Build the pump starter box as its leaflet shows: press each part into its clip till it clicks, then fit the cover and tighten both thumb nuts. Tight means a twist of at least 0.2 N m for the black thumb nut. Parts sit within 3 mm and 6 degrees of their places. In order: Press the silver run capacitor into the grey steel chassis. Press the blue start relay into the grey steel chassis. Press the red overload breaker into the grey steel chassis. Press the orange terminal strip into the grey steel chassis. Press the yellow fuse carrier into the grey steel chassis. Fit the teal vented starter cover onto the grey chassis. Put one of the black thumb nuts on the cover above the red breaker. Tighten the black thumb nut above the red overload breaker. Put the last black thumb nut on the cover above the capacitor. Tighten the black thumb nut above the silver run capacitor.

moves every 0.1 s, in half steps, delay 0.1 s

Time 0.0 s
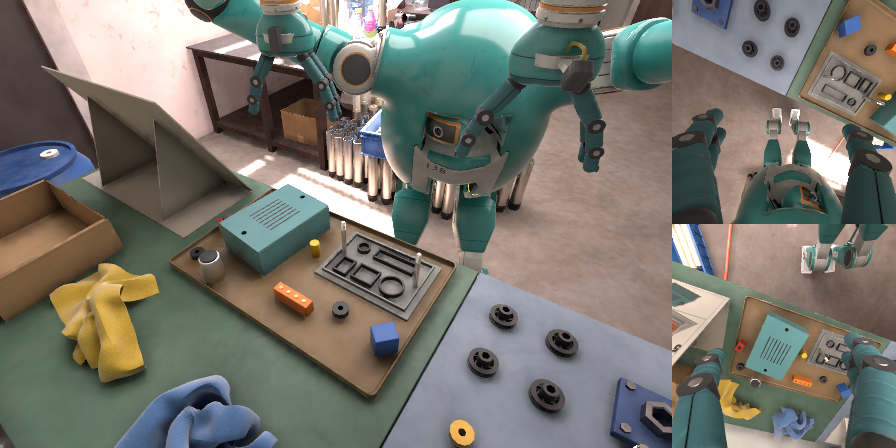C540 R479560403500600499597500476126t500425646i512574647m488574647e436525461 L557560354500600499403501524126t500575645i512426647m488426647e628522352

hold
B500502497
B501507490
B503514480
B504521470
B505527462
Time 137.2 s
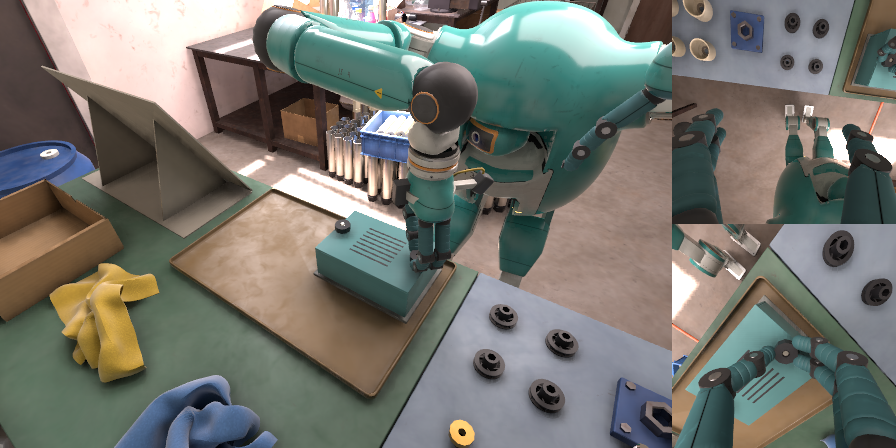C540 R526596348500600501497501400018t500482645i512517646m488517646e478534404 L585560338500600499415501552126t500575645i512426647m488426647e655523324

R496500498500620500500
R496500498500620500500t500512496i500491497m500494498e505480504
R496500498499620502500
R496500498499618502500
R496500498499618502500e504480506
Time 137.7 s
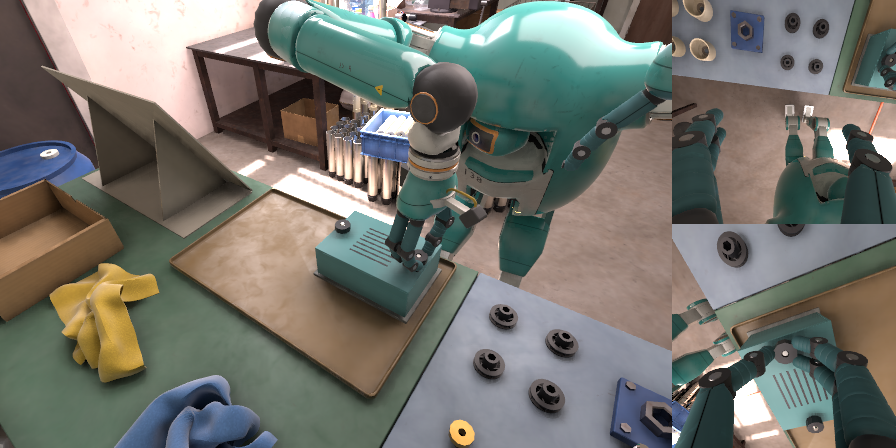C540 R527596348500600500414501449018t500482645i512516646m488517645e479530405 L585560338500600500415501552126t500575645i512426647m488426647e655523323

R496500498500618500500
R496500500500620500500t500511496i500493498m500496499
R496500500499612502500t500510496i500494498e507480503
R497500501501570503500
R497500501502526501500t500509497m500497499
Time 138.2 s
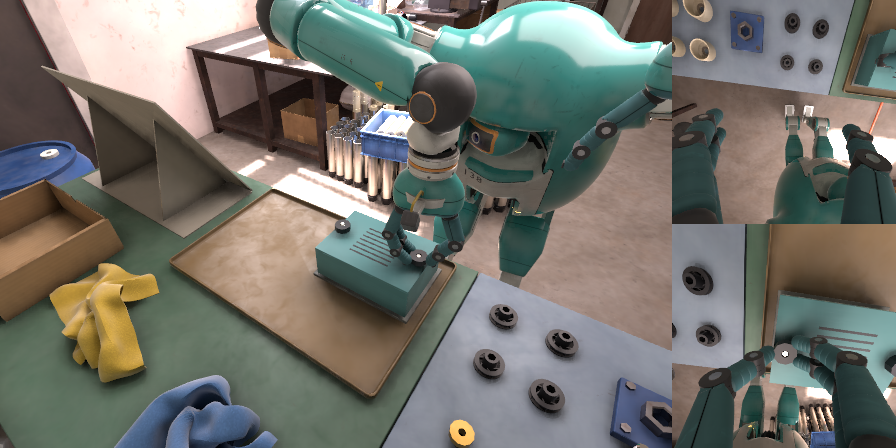C540 R527596347500600500414500551018t500482645i512516646m488517646e481525406 L585560338500600499415501552126t500575645i512426647m488426647e655523324

R497500501500504500500i500495499
hold
Rt500507498i500496499m500497499
R497500501500498500500t500502499i500498499m500499500
R497500501500496500500t500499500i500501500m500501500
R497500501500492500500t500498500i500502500m500502500
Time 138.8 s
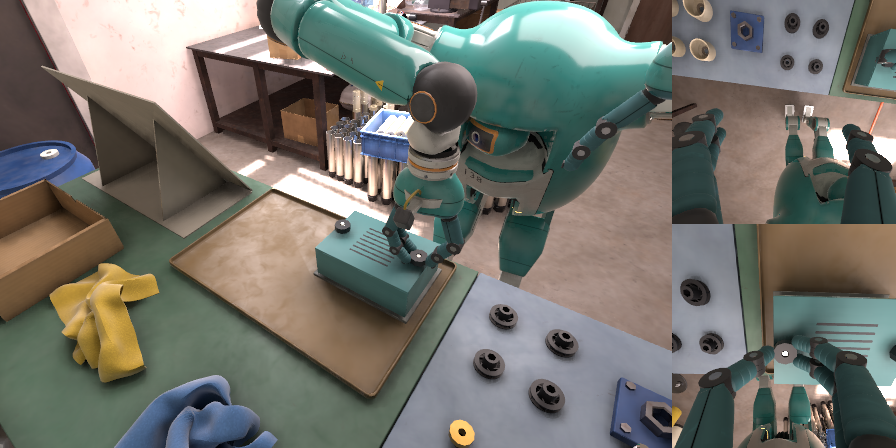C540 R527596347501600499415501552019t500481646i512517646m488517646e481525406 L585560338500600500415501552126t500575645i512426647m488426647e655523324

R499500502502482501500t500497500i500504500m500504500
R499502502502446501500t500497500i500505500m500505500
R500502500500406500500t500493499i500507500m500507500e494514498
R500500500500386500500t500495499i500506500
R502500501501382498500t500496500m500504501
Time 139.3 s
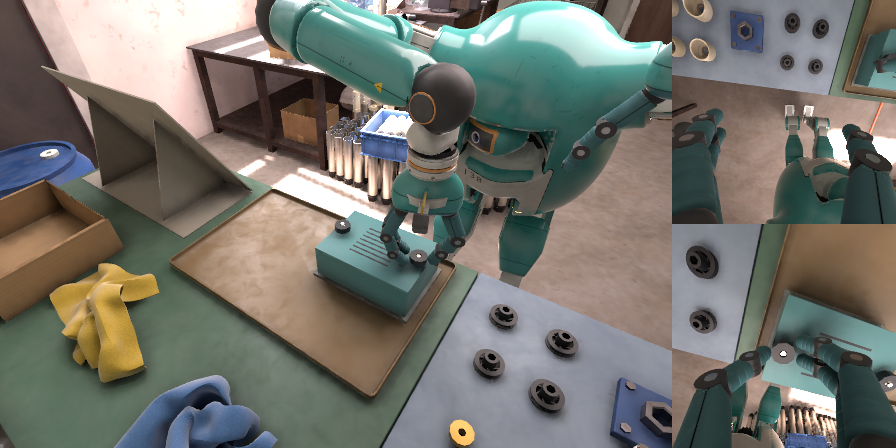C540 R526596347500600500400500504031t500475646i512523646m488523646e480528405 L585560338500600499415501552126t500575645i512426647m488426647e655523324

R499500502501382498500t500499500e494516500
R497500501500384500500i500501500
R499498502500384500500
R500500500500382500500e498516495
R500502500500382500500
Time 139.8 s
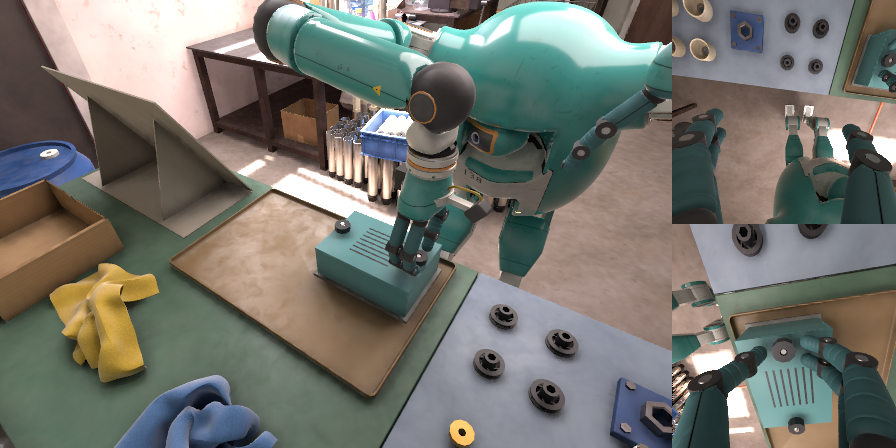C540 R526596348500600500442500418037t500472645i512526646m488526647e478532405 L585560338500600499415501552126t500575645i512426647m488426647e655523323

R500500500500382500500
R500500500501384498500e496514498
R498500499500384500500
R498500499500382500500
R500500500502382501500e500512496
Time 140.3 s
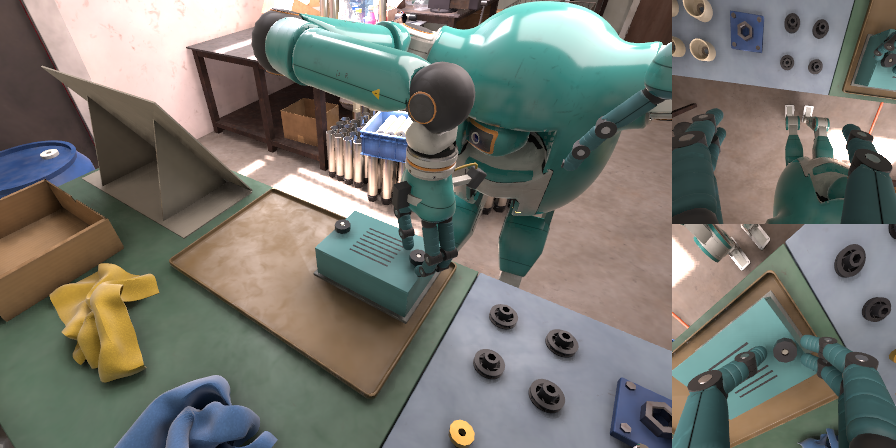C540 R526596348500600500546500411037t500472645i512526646m488526647e477536404 L585560338500600499415501552126t500575645i512426647m488426647e655523323

R501500498502382501500
R501500498500382500500
R500502500501384498500e498510499
R498500499500382500500
R501498498500384500500
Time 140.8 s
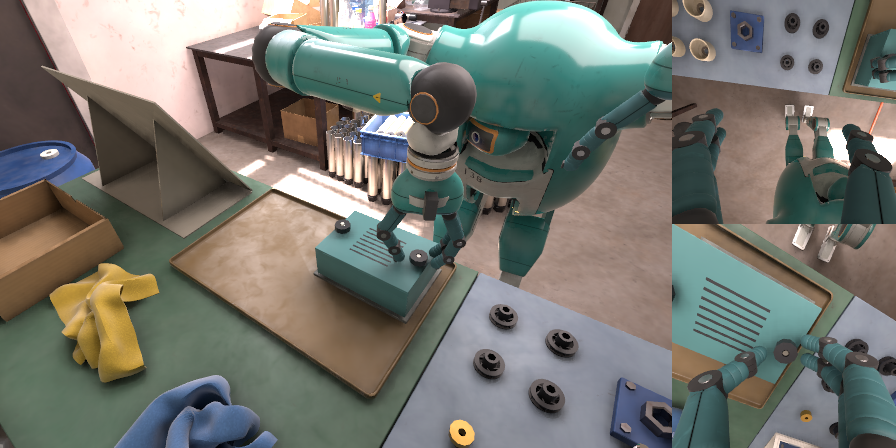C540 R526596348500600500600500501037t500472645i512526646m488526647e477540404 L585560338500600500415501552126t500575645i512426647m488426647e655523323

R503500499500382500500e499510497
R501502498500382500500
R501500498500384500500
R500502500500384500500e498510499
R500500500500384500500
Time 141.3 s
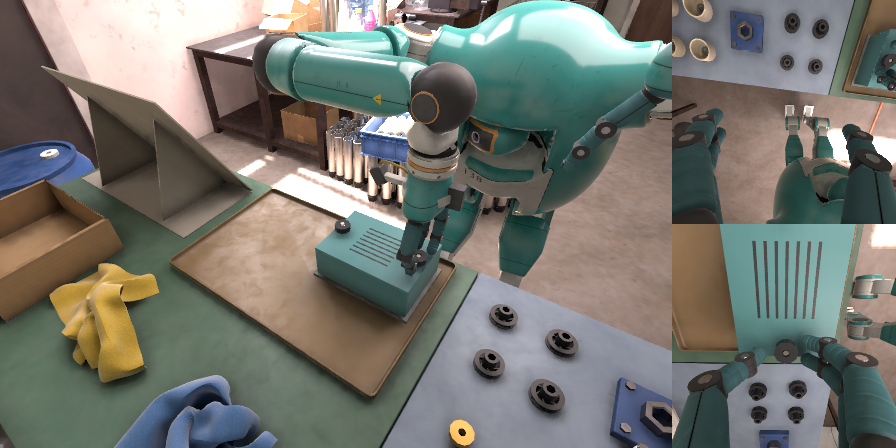C540 R526596347500600500534501594037t500472645i512526646m488526647e476543403 L585560338500600500415501552126t500575645i512426647m488426647e655523324

R502498501500384500500
R502500501500390500500e502508496
R502500501500430500500
R500500500
hold
